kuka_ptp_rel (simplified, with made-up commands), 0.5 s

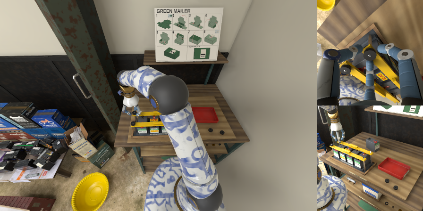R joints -35 30 -1 87 1 63 102, 476 285 989, 0 0 -100, 38 -93 0, 35, tips 0 -26 146, 23 13 147, -22 12 147. Torso joints 526. Base. Camera 19 148 1549, 67 -3 -74, -4 -100 0

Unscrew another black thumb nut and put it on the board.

PTP_REL {A1 -8.68, A2 0.71, A3 -12.27, A4 -0.18, A5 6.81, A6 0.63, A7 51.78}
GRIP(35.5)
SET_middle({middle_x 0.7, middle_y 1.1, middle_z -0.2})
